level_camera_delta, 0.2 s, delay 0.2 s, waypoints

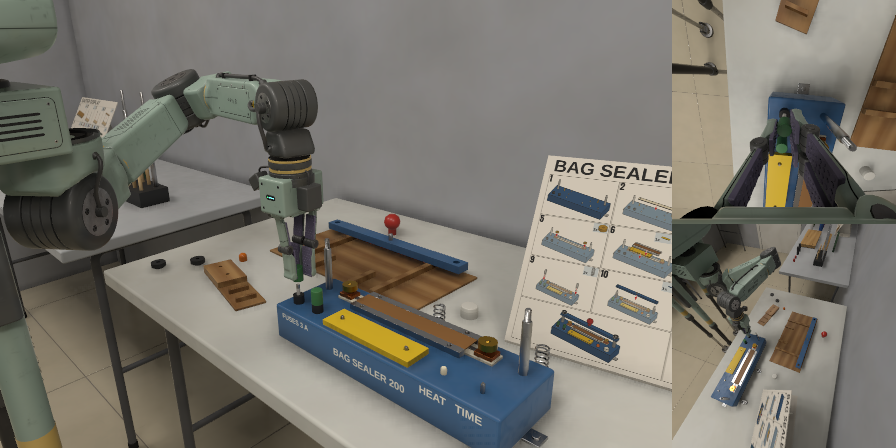R -75 338 768, -1 100 0, 66 0 75, 15. Base. Camera 462, -1 33 94, 100 4 0

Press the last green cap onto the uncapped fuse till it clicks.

R499523500500500500492 B500500500
